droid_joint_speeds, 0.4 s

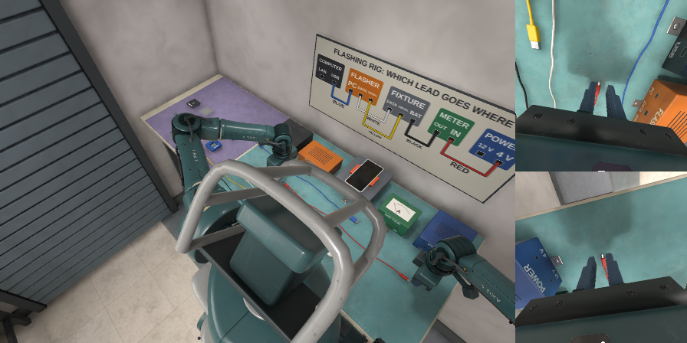R joints 108 45 -123 112 -84 67 -30, 419 -202 52, -1 1 -100, -100 -3 1, 19. L joints 106 70 -119 110 -90 75 -52, 412 346 56, 1 0 -100, 100 -1 1, 19. Torso joints 381. Base. Camera -54 -99 904, 38 48 -79, 74 -67 -6

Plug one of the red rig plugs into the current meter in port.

[-0.14, -0.19, 0.00, -0.05, -0.10, -0.10, 0.21, 0.82, -0.15, -0.15, -0.02, 0.05, -0.10, -0.15, 0.22, 0.82, 0.000, 0.000, 0.000, 0.000]
